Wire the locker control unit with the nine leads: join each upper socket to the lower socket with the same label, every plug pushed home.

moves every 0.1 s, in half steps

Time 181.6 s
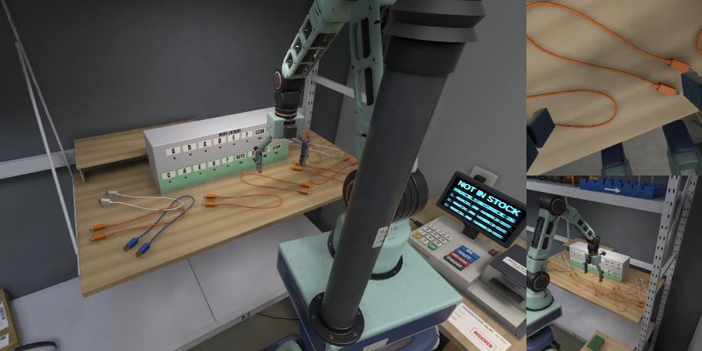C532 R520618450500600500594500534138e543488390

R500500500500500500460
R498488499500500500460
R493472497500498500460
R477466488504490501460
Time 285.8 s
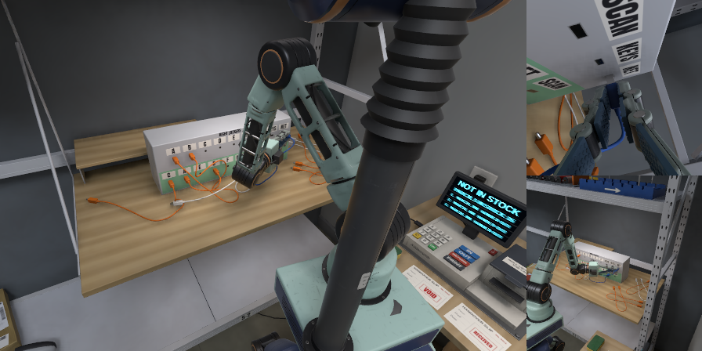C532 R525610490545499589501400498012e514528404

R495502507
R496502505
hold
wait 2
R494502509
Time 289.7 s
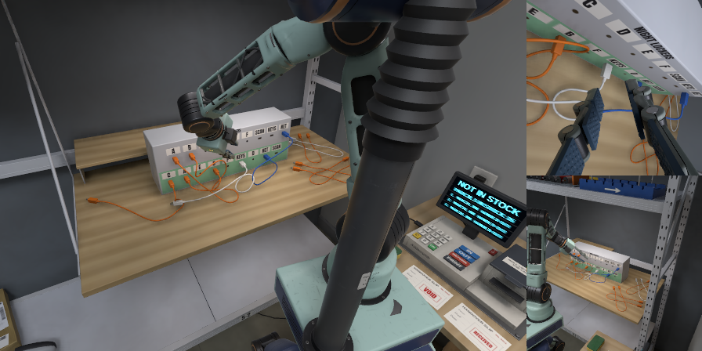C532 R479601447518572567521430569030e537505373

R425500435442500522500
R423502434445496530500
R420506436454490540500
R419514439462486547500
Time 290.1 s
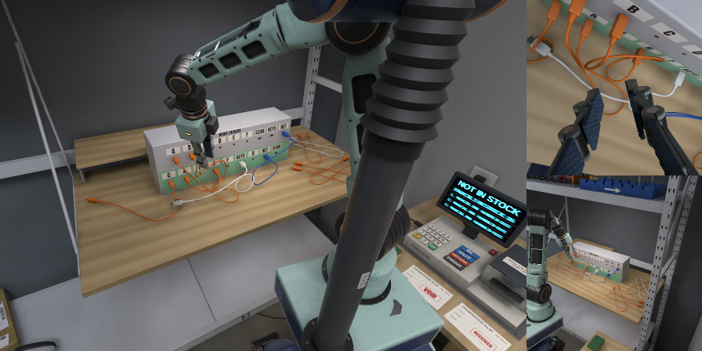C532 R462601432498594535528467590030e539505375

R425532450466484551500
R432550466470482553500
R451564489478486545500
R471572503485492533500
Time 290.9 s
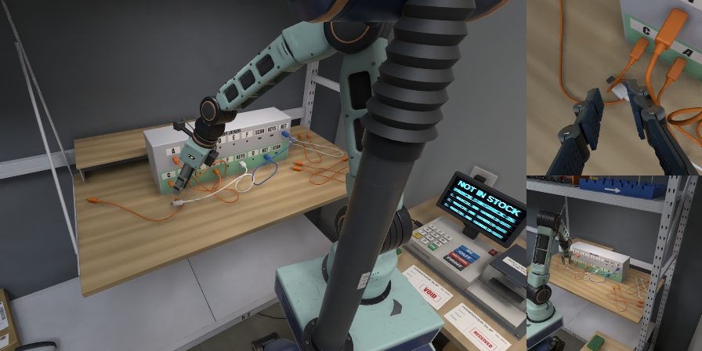C532 R445621426454588511523500597030e540507385

hold
hold
R501504496499492493490
R505508493498484484500
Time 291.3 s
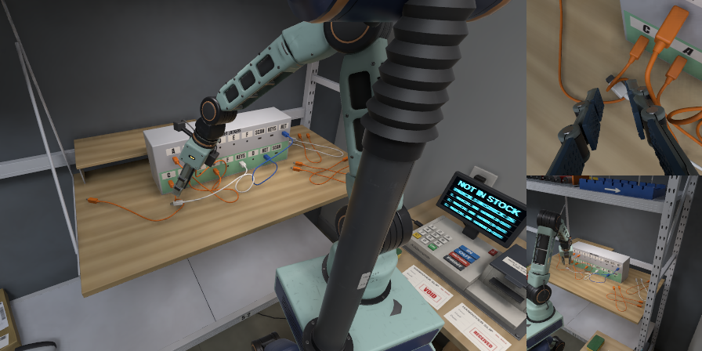C532 R446621425456589509521500598028e540508386

R506510491500474472500
R507510494502468464500
R506512496505466461500
R507512499507464462500
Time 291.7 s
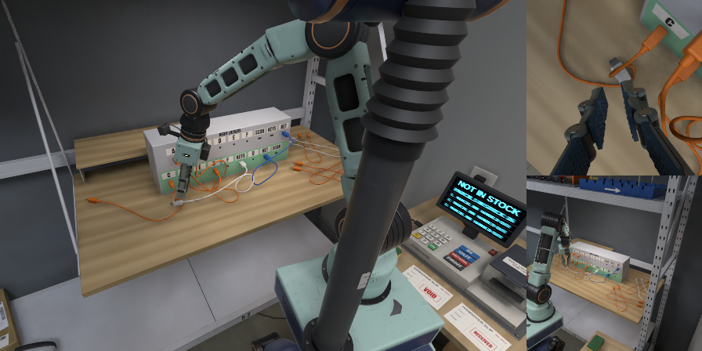C532 R447623424477597502498497600020e532512390

R506510502509464463500
R504510506510466463500
R501512509514466465500
R501510509518464466500
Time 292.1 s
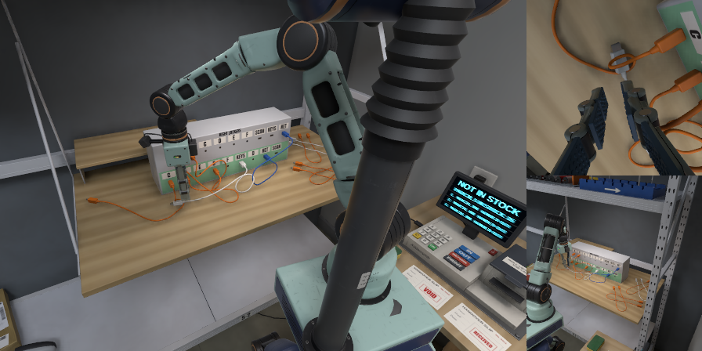C532 R448626425504600507471495595020e520518394

R500512511520466467500
R501518513518470471500
R501528513511480483500e467524506
R506534513e487516512
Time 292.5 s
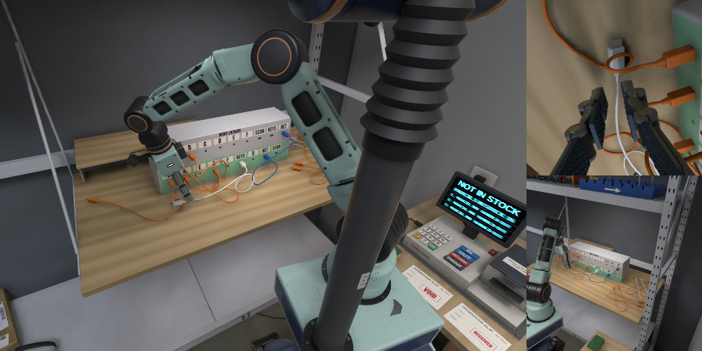C532 R448630427521596521450492586020e510524394

R507530509e496508511
R505522504
R501514503
R501508503
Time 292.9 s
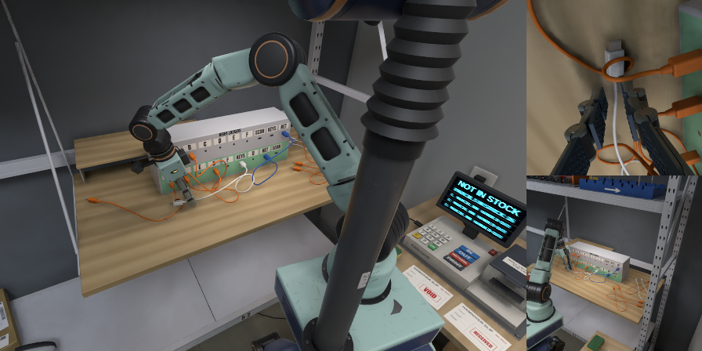C532 R449634429521595521449492586020e509526396

hold
hold
R502502501501500498480
hold
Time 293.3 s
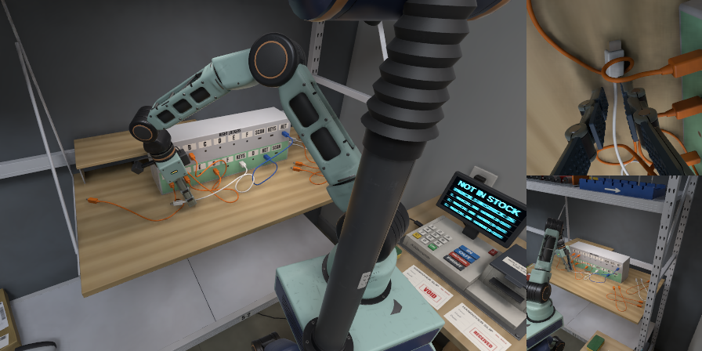C532 R449635429521595521449492586016e509526396

hold
hold
hold
hold
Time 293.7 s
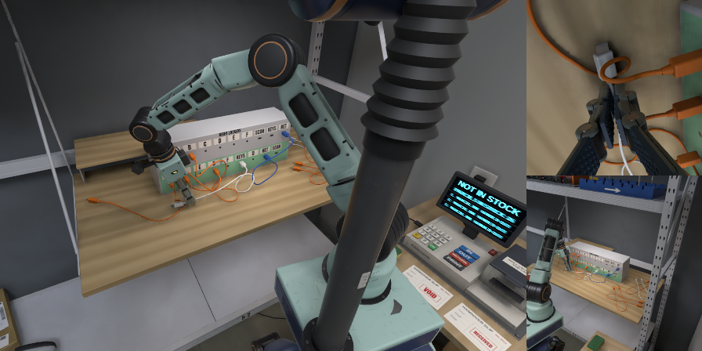C532 R449635429521595521449492586003e509526396

R504496500
R512486496
R523478492
R534476486
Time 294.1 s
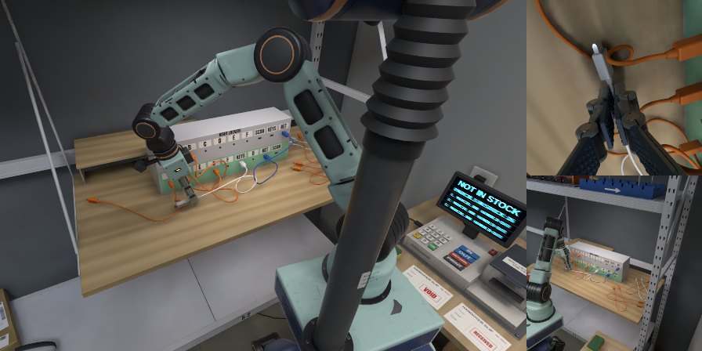C532 R453632428521595522449492586003e512523395

R548480472500500500500
R566486453
R568498450
R554516457
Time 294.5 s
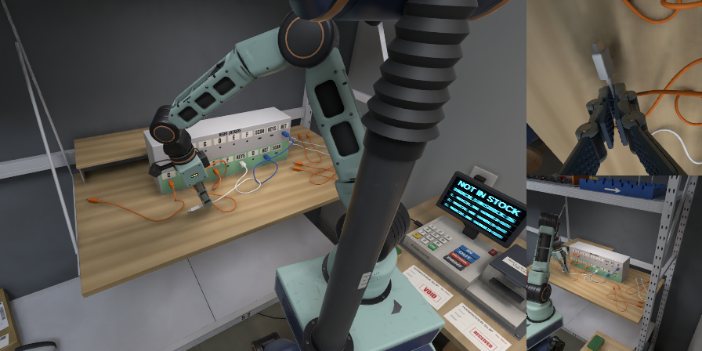C532 R466630418520595522449491585003e521514388

R531526471
R516528481
R508518490
hold
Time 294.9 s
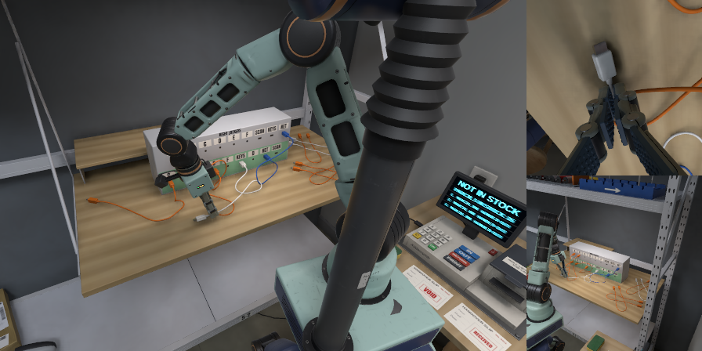C532 R469635415521595522449492586003e522514386

R500502500
hold
hold
hold
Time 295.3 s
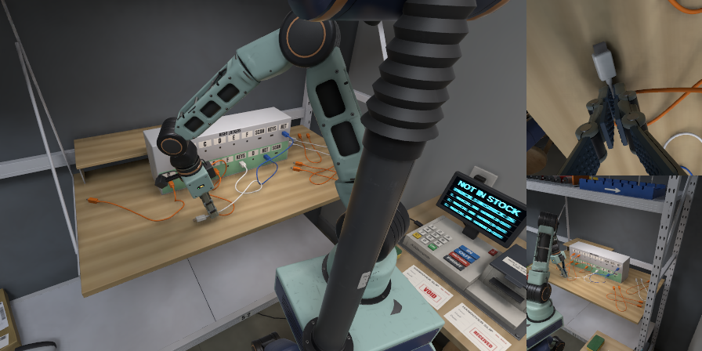C532 R469635415521595522449492586003e522514386

R500500500500500500527
hold
hold
hold
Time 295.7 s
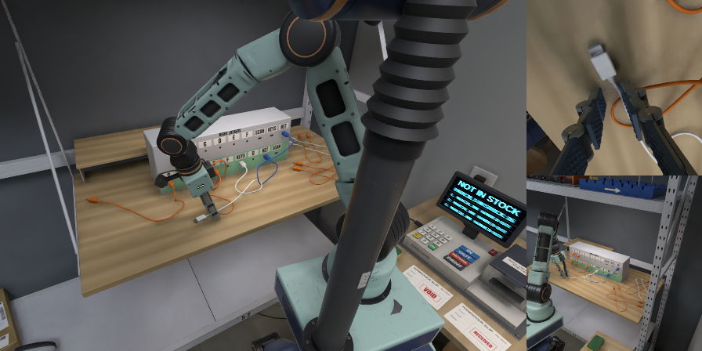C532 R469635415521595522449492586029e522514386

hold
hold
R500492500
R500474500
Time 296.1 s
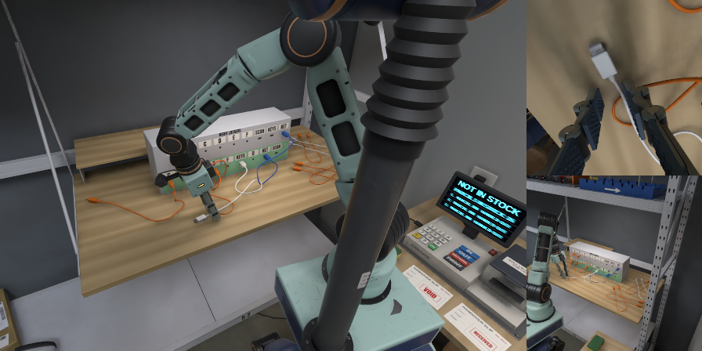C532 R469634415521595521449492586030e522514386

R496462499499500504500
R491464496493498508500
R489476496488496514500
R493486497483494521500
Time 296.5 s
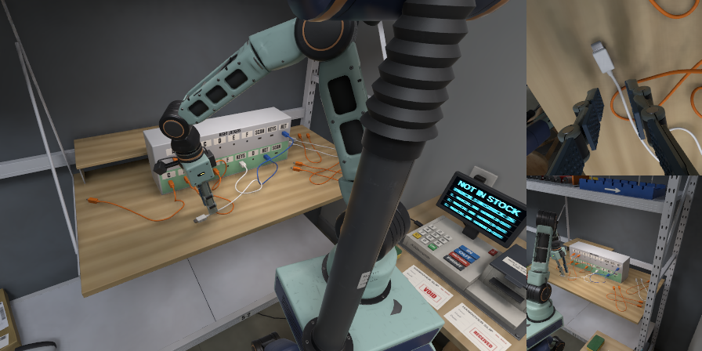C532 R467627414513598516448493585030e528510384

R496492499480494524500
R496492499478494523500
R494494498478496523500
R497494497477496525500
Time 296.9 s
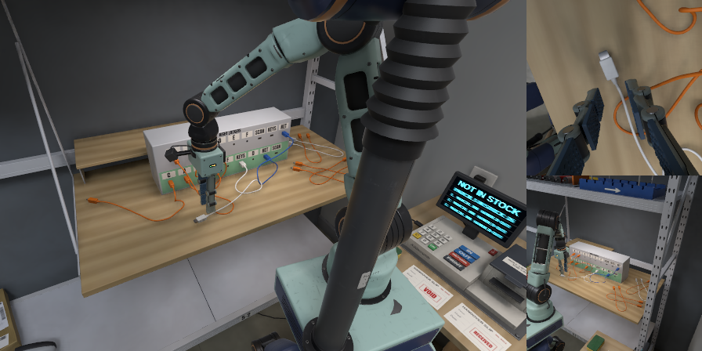C532 R466626413494600500446497584030e537508384

R496494499479498526500
R496494499480498524500
R496494499480500524500
R498494499479500526500
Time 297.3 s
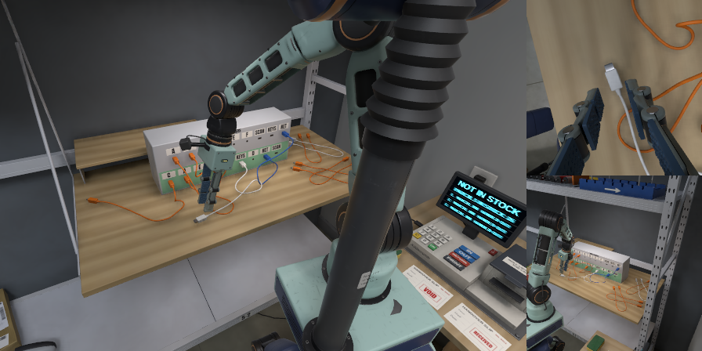C532 R466624413475596486446499584030e544507387

R498494499480500524500
R496496499483500521500
R494492498487500516500
R494486498491500511500
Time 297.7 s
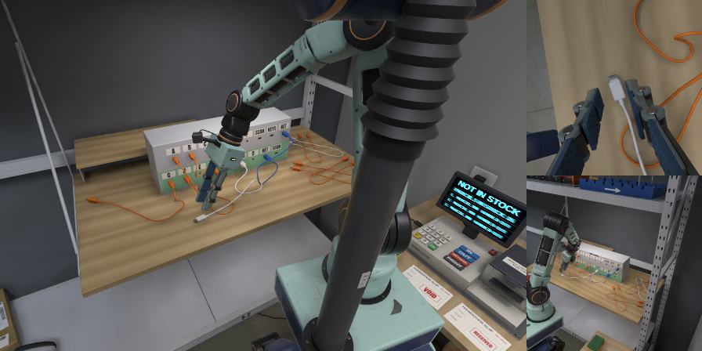C532 R465622413462589475446500584030e550508391

R496486499
hold
hold
R500500500
hold
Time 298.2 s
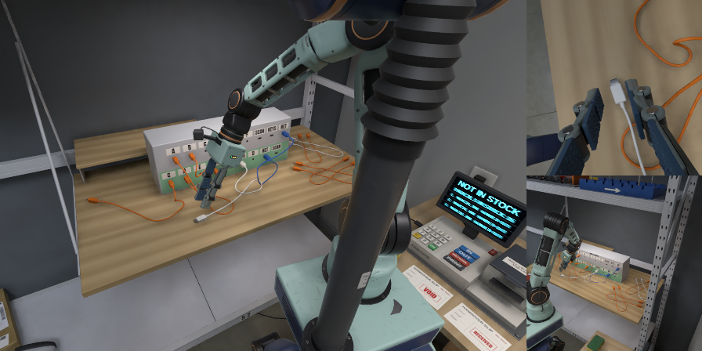C532 R464621413461588474446500584030e551508391

R498504499501498498500
R498510499504494495500
R496522499508490490500
R494536498512486486500
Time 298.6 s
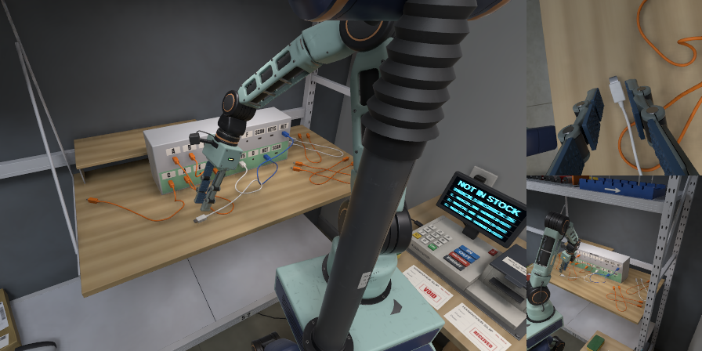C532 R464625412467591476441500581030e549508392

R494544498510488485500
R498544499506494491500
R500536500
R502524501
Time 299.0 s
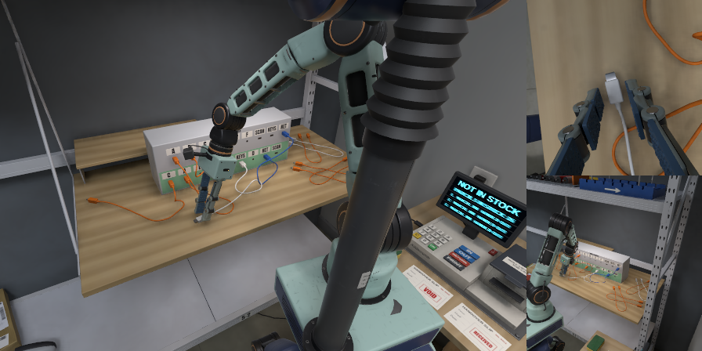C532 R463633412473594478437500578030e543512397

R500516500
R500510500
R500506500
hold
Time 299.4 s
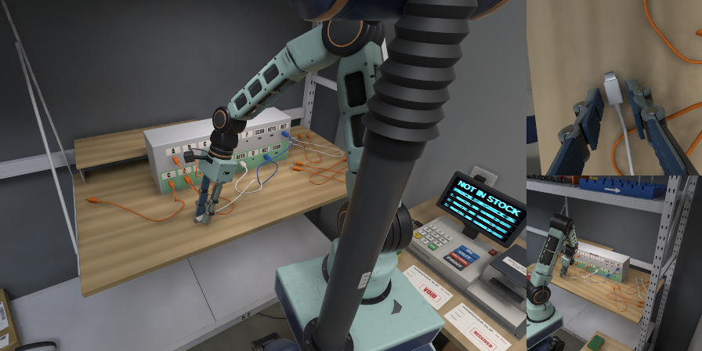C532 R463635412473594478437500578030e542512399

hold
R500502500500500500490
R500502500500500500490
R500502500500500500490
R500502500500500500490
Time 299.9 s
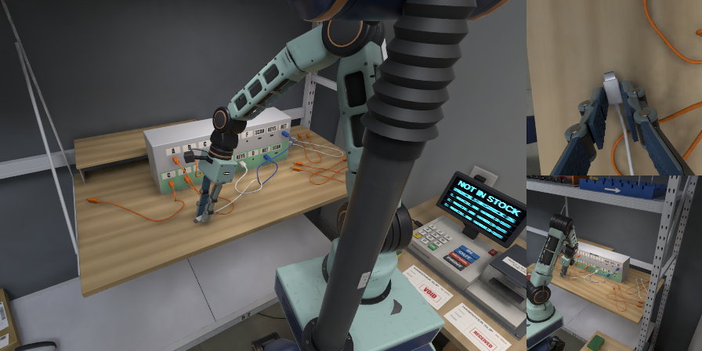C532 R463635412473594478437500578020e542512399

R500502500500500500490
R500502500500500500492
R500502500500500500492
R500502500500500500492
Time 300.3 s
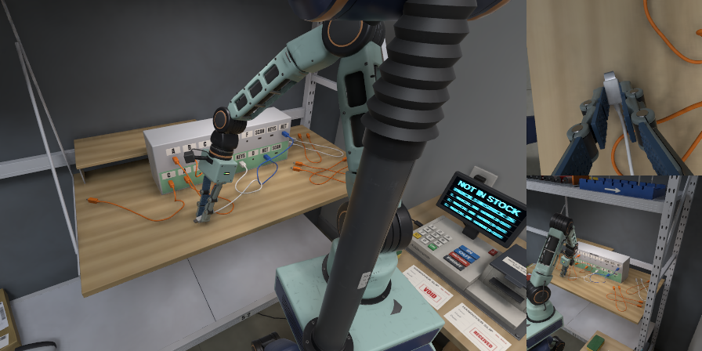C532 R463635412473594478437500578016e542512399

hold
hold
R503490503
R508476507
R519466518500502500500
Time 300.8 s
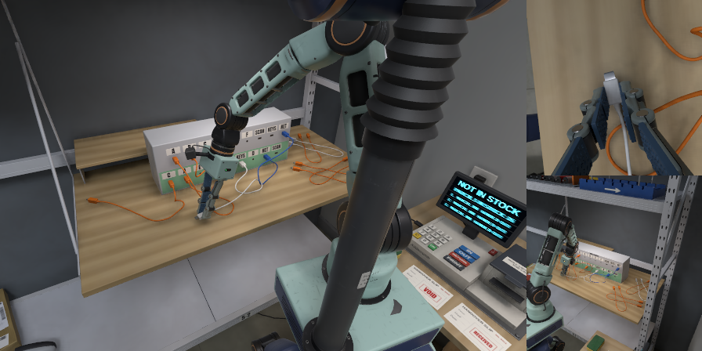C532 R465632413473594479438500578016e544511397

R532464528498508499500
R547466545498522499500
R556470553500536500500
R563476558500548500500
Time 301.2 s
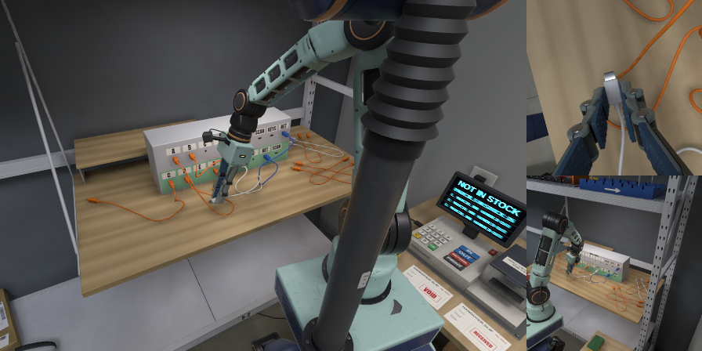C532 R474625422469594483451500587016e550507390

R566478561499554497500
R565480563497556497500
R566480565497558497500
R567478568497556492500
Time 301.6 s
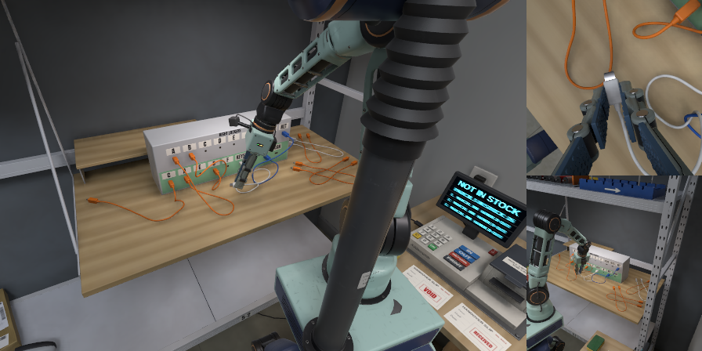C532 R488621435466594495491502600016e554504381

R569476571494552489500
R566474572490546483500
R566472576488544476500
R563472575491542475500
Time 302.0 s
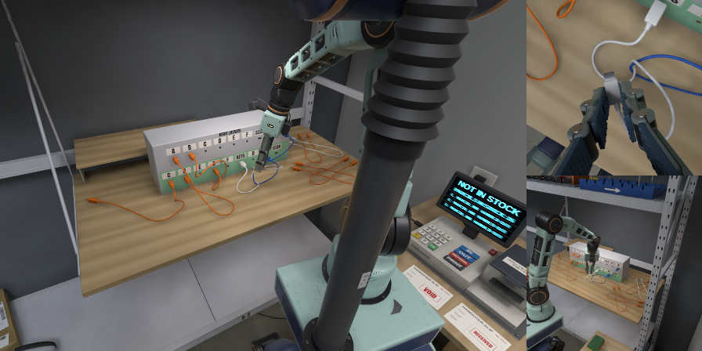C532 R505614453478598499532508595016e555504383

R561470574496544477500
R551474566505548487500
R541478558514552497500
R532480549520552508500
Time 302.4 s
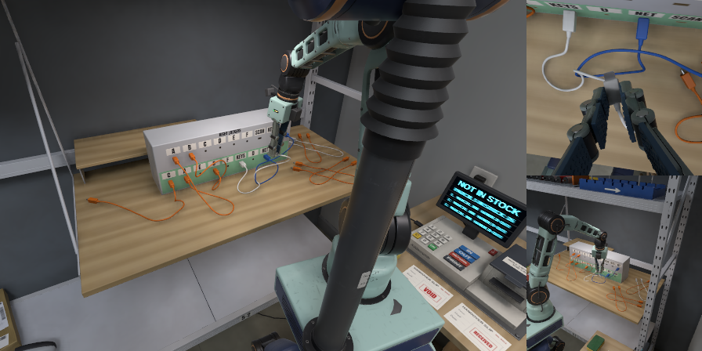C532 R515609465486599507560503580016e555505385

R527484545523550513500
R525486545522544515500
R521488545517534516500
R513492542513522512500
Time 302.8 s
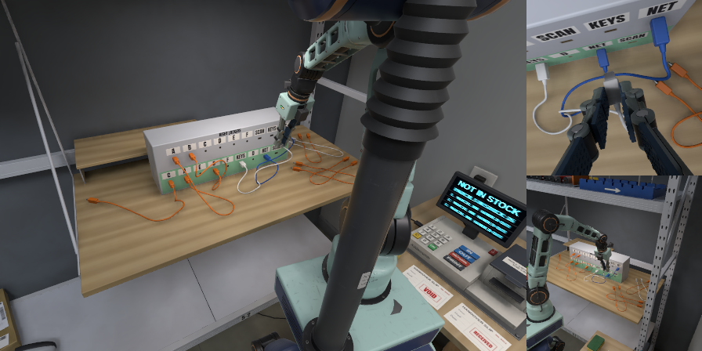C532 R521606474482594527583500556016e556503379

R505496536507512505500
R500500522
hold
R500500500502500501500
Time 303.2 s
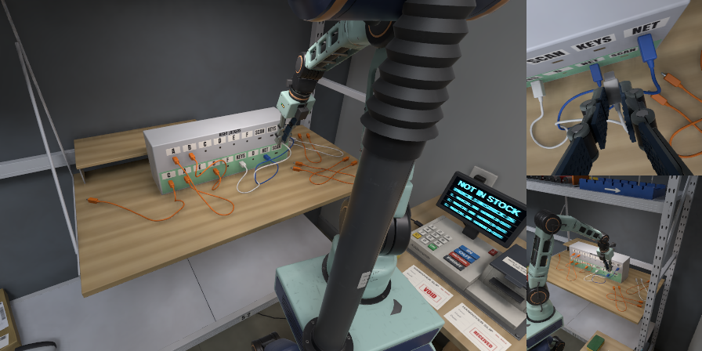C532 R522606480481593531586500552016e556504381

hold
hold
R488498513498498499500
R477498525498496499500
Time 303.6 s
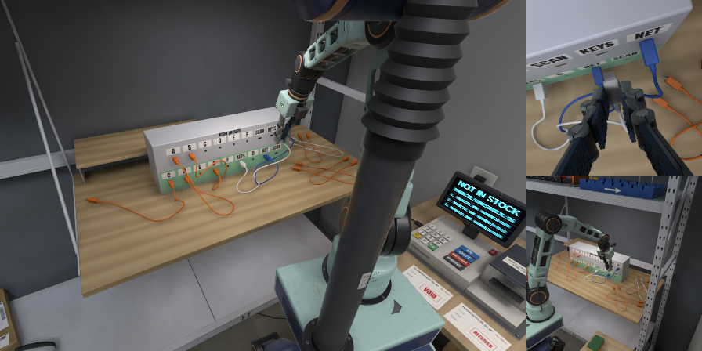C532 R521605480481593531585500552016e556504382

R479500526
R486500518
R491498511
R493500512
